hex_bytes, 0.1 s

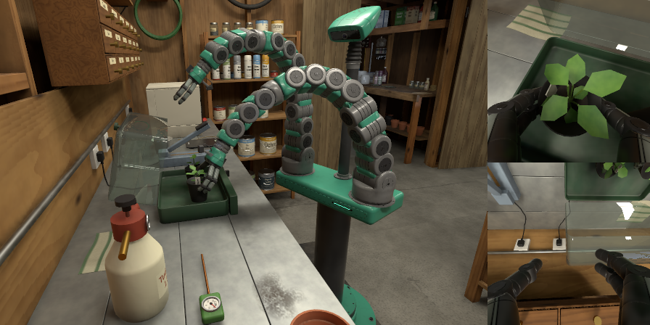R -272 160 1265, -68 70 -21, 30 0 -95, 79, tips 0 -49 146, 12 48 147, -12 47 147. L -174 444 1021, -54 79 -30, -49 0 87, 66, tips 0 44 145, 12 -40 147, -12 -38 146. Camera 532, -1 33 94, 100 2 0

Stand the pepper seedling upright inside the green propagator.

8008008008008008005E18008008008008008008008008008008008008008008006768008368018007CF8018007D0802
